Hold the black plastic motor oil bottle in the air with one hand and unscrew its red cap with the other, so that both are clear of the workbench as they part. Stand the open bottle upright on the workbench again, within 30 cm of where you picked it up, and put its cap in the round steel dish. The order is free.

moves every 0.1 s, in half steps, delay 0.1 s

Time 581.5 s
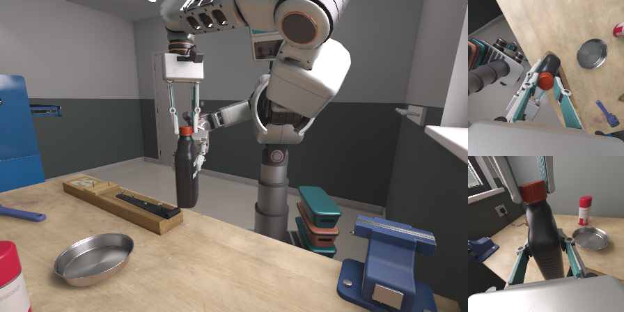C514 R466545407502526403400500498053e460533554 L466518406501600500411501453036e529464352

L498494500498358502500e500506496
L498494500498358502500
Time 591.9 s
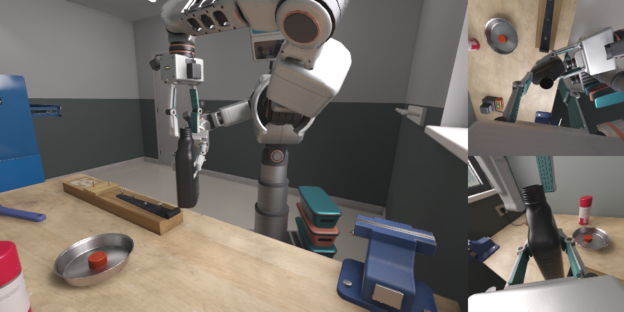C514 R466545406502526404400500498053e460532554 L466519406500600500558500581066e530463352

L500500500500500500460
L500500500500500500460
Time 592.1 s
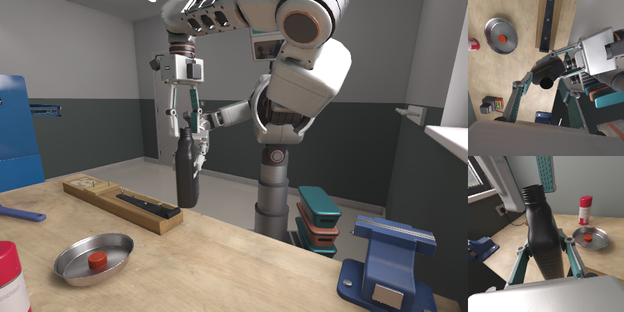C514 R466545406502526404400500498053e460532554 L466519406500600500558500581066e530463352

L500500500500500500460
L498500500500500500468
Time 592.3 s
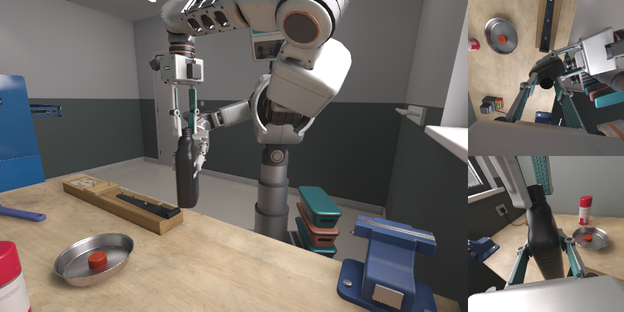C514 R466545406502526404400500498053e460532554 L466519406500600500558500581031e530463352

hold
hold
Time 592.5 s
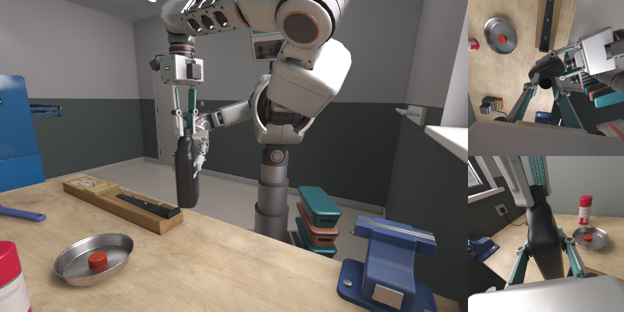C514 R466545406502527404400501498053e460532554 L466519406500600500558500581032e530463352

R502496502
hold
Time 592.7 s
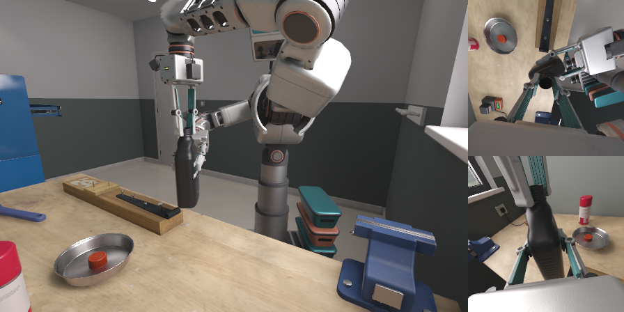C514 R466545406502527404400501498054e460532554 L466519406501600500558500581032e530463352

hold
R502496502498500502540
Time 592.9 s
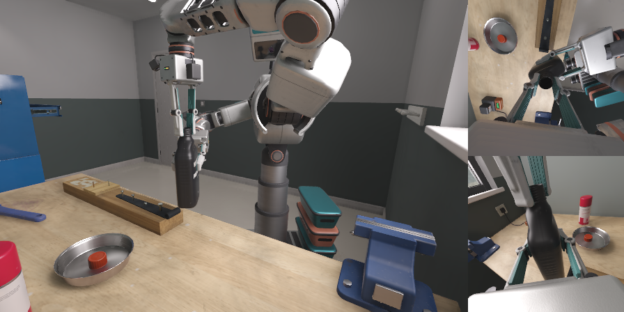C514 R466545406502527404400501498054e460532554 L466519406501600500558500581032e530463352

R502496502498500502540 L500500500
R502496502498500502540
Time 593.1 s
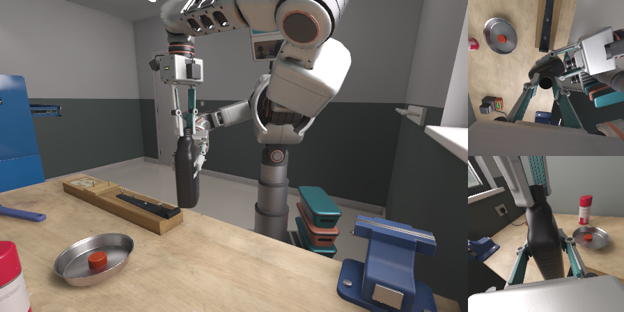C514 R466545406502527404400501498054e460532554 L466519406501600500558500581032e530463352

R502496502498500502540
R498504502500500500530
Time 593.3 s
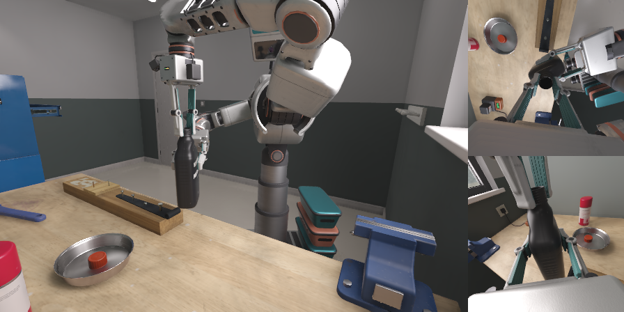C514 R466544406502526403400500498068e460532554 L466520406500600500558500581032e530464352

hold
R498502504
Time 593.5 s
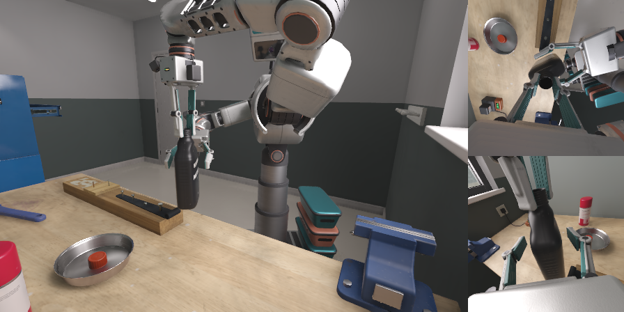C514 R466544407502526403400500498098e460532554 L466520406500600500558500581032e530464352

R500500508
R501494526
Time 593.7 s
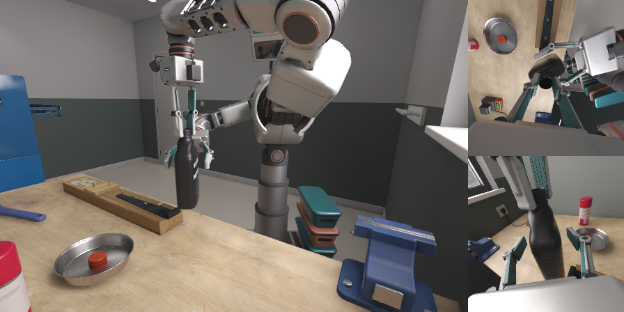C514 R466544407502526403400500498098e460532554 L466520406500600500558500581032e530464352

R500486550
R498478580 L500494500
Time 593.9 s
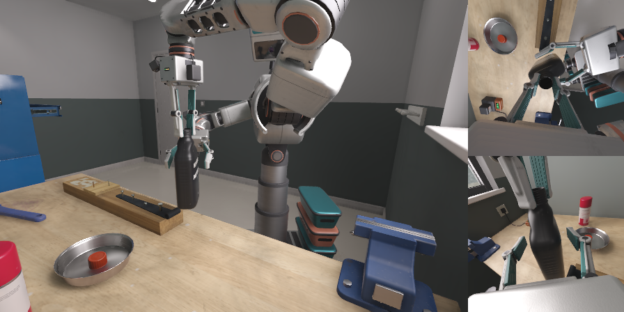C514 R466544408502526403400500498098e460532555 L466520406500600500558500581032e530464352

R497472604e480488601 L500494496
R497470614 L501496484
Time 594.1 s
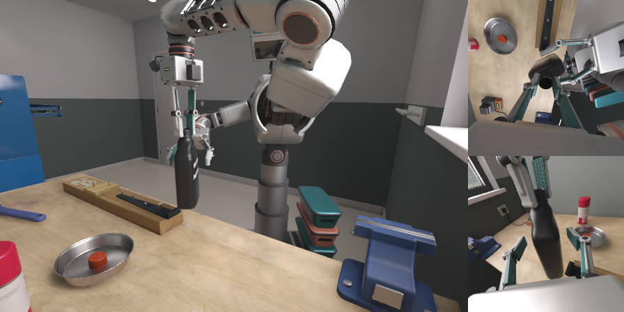C514 R466542413502526403400500498098e459533560 L466520406500600500558500581032e530464352

R499472608 L502496466
R500476586 L504496446
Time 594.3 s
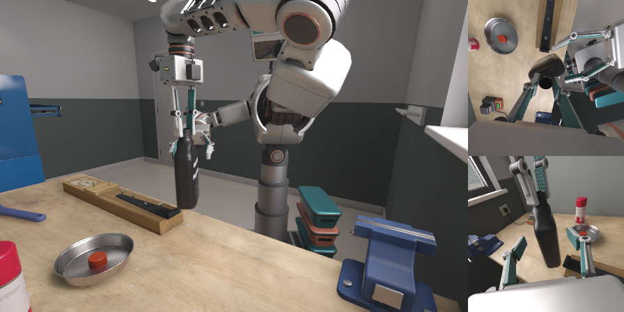C514 R466540423502526403400500498098e457532569 L466520405500600500558500581032e530464351

R500484556 L503496428
R501490530 L502496418
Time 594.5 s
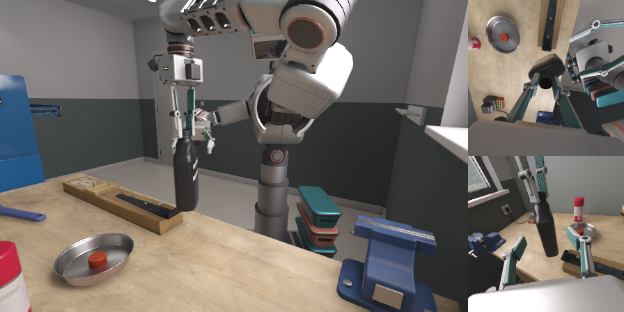C514 R466538431502526403400500498098e457531577 L466520401500600500558500581032e532466350

L502496410
L502496408
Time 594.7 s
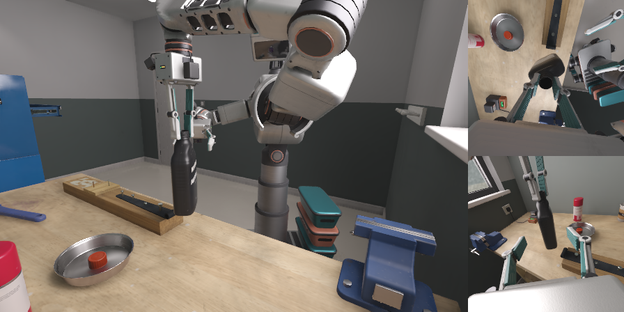C514 R466537434502526403400500498098e457530581 L466520395500600500558500581032e535470349

R500500502 L502496408
L504498408e540512496
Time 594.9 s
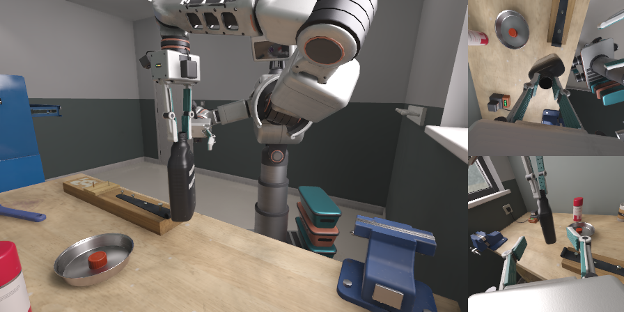C514 R466537435502526403400500498098e456530581 L466520387500600500558500581032e538472347

L504502408
L504514412
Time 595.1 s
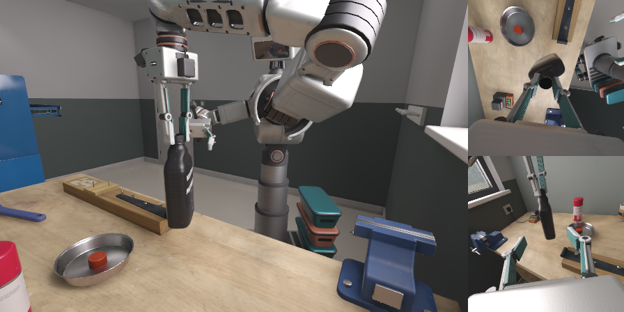C514 R466537435502526403400500498098e456530581 L467520378500600500558499581032e543474347

L503532422
L501550440
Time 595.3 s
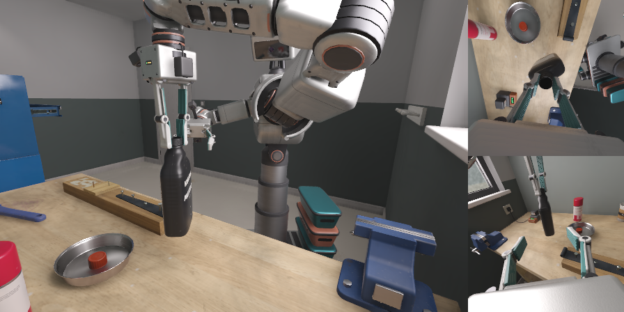C514 R466537435502526403400500498098e456530581 L467522371500600501558499581032e546475347

L502564462
L501572480
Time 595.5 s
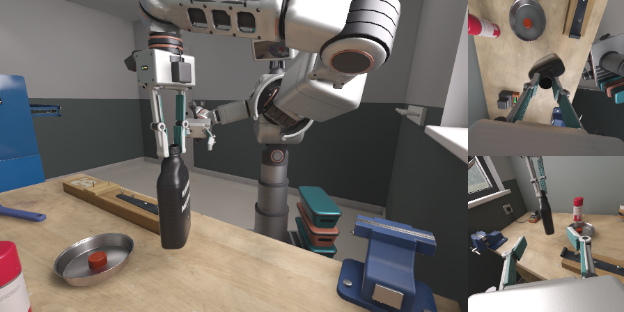C514 R466537435502526403400500498098e456530581 L467526366500600500558500582032e548477346

L502572492
L502564498
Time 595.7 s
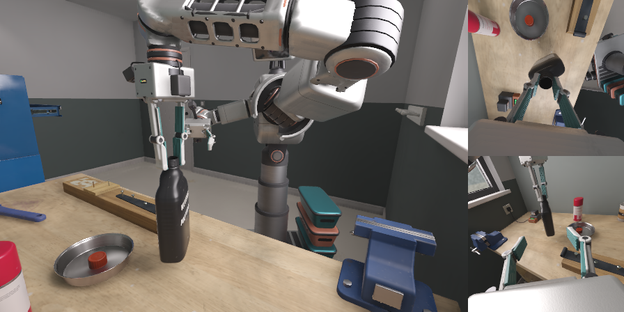C514 R466537435502526403400500498098e456530581 L467531364500600500558500581032e548478346

L502554500
L502542500
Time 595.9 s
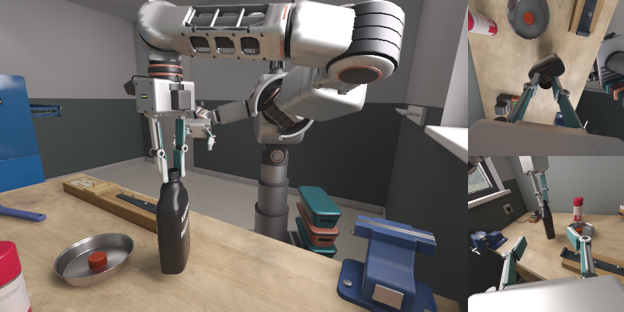C514 R466537435502526403400500498098e456530581 L467537364500600500558500582032e549480345

L502532502
L502520502
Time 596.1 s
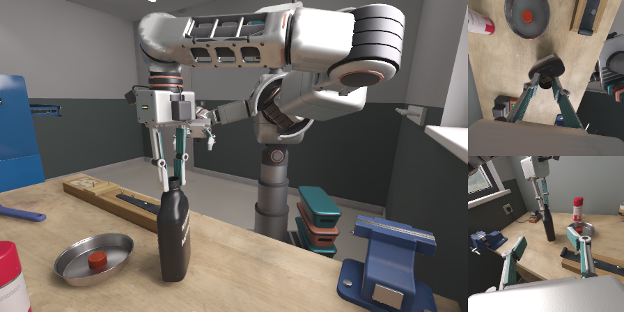C514 R466537435502526403400500498098e456530581 L467542364500600500558500582032e549481345

L500510502
hold
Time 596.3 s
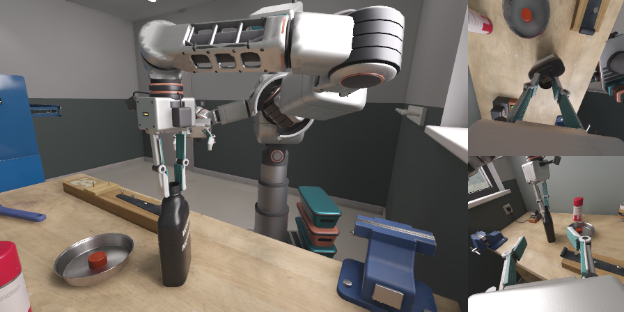C514 R466537435502526403400500498098e456530581 L467544364500600500558500581032e549481345

hold
hold
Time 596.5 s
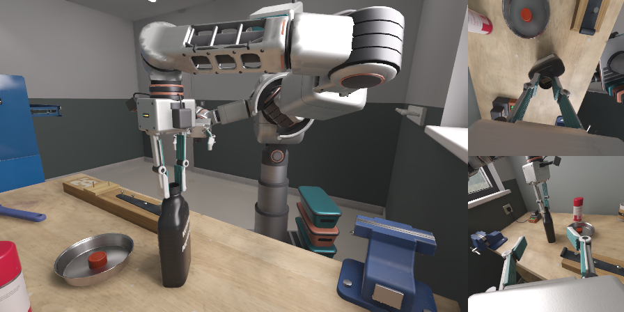C514 R466537435502526403400500498098e456530581 L467544364500600500558500581032e549481345

hold
hold
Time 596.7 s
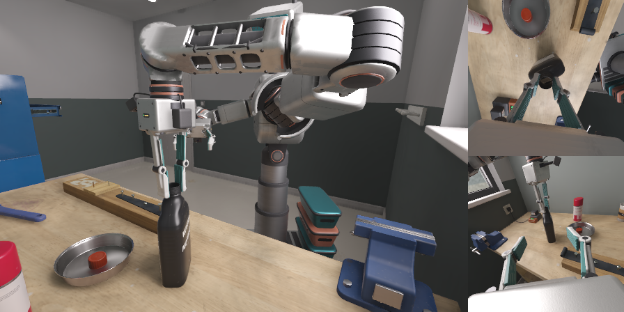C514 R466537435502526403400500498098e456530581 L467544364500600500558500582032e549481345

hold
R500502498
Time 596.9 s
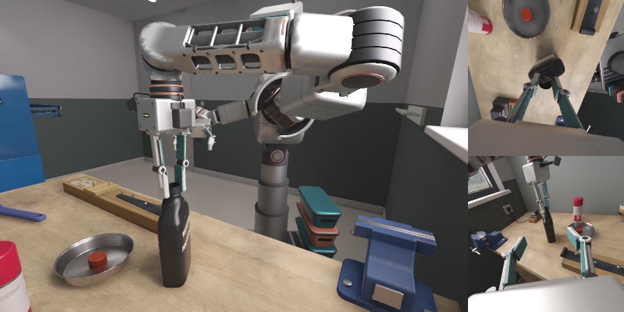C514 R466537435502526403400500498098e456530581 L467544364500600500558500582032e549481345

hold
hold
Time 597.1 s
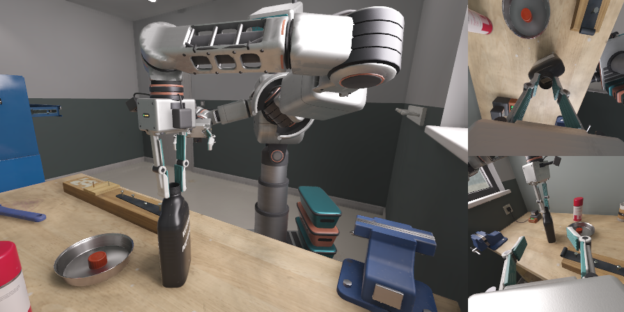C514 R466537435502526403400500498098e456530581 L467544364500600500558500581032e549481345

hold
L500500498500500500522
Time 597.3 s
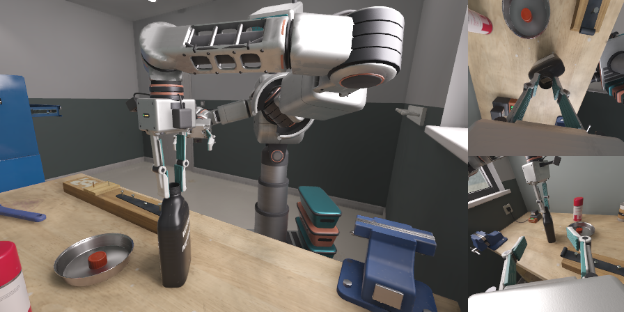C514 R466537435502526403400500498098e456530581 L467544364500600500558500581032e549481345

hold
hold
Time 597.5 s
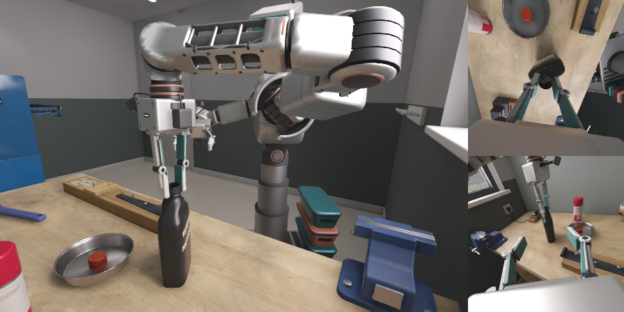C514 R466537435502526403400500498098e456530581 L467544364500600500558500581035e549481345

L500500500
hold
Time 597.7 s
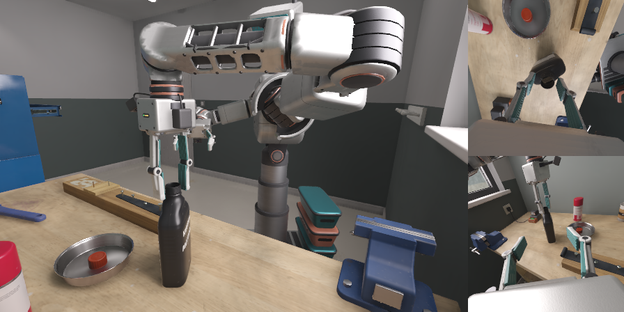C514 R466537435502526403400500498098e457530581 L467544364500600500558500581054e549481345

L500494502
L500482500
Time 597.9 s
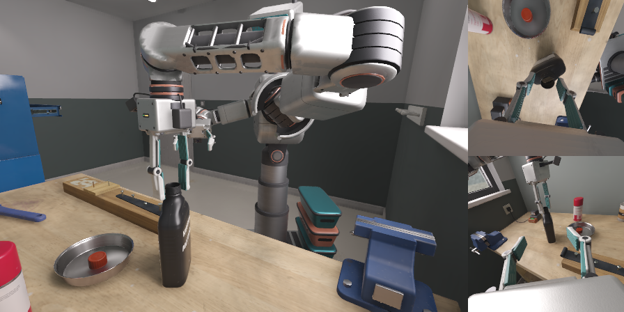C514 R466537435502526403400500498098e457530581 L467544364500600500558500582054e549481345

L500456500
L500430500e496486504
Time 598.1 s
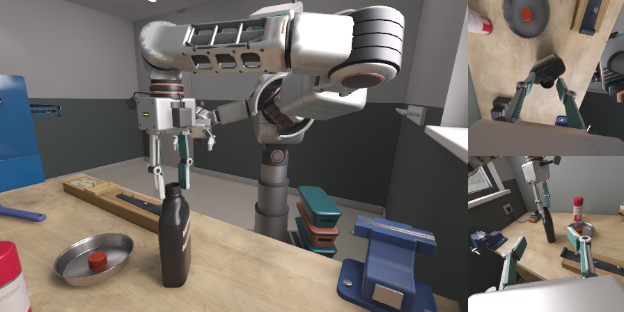C514 R466537435502526403400500498098e457530581 L467543364500600500558500581054e549481345

L500410500e494478506
L500408500e492476506
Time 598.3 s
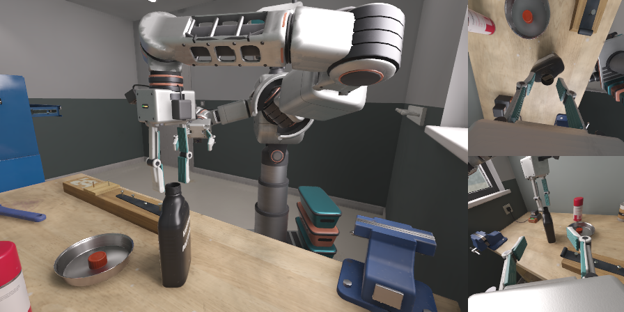C514 R466537435502526403400500498098e457530581 L467539364500600500558500581054e549480345

L500426500
L500452500
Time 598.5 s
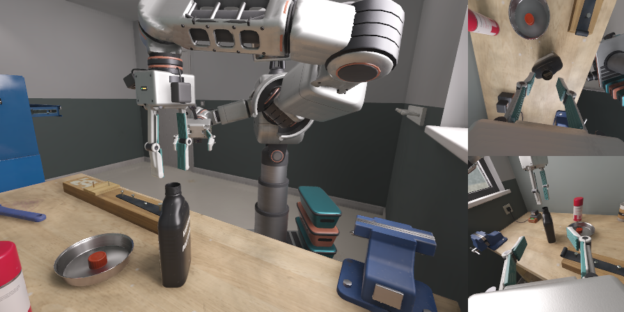C514 R466537435502526403400500498098e456530581 L467531364500600499558501581054e548478346

L500476500
hold
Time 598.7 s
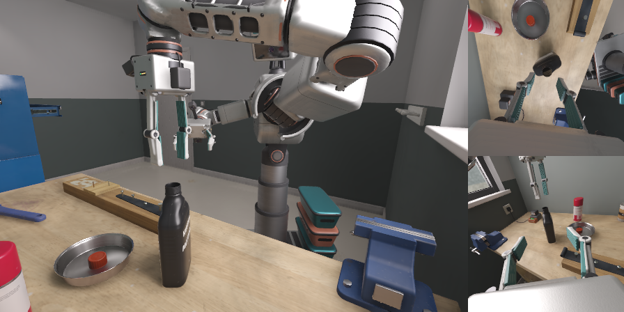C514 R466537435502526403400500498098e457530581 L467526364500600499558501581054e548476346

hold
L500498500
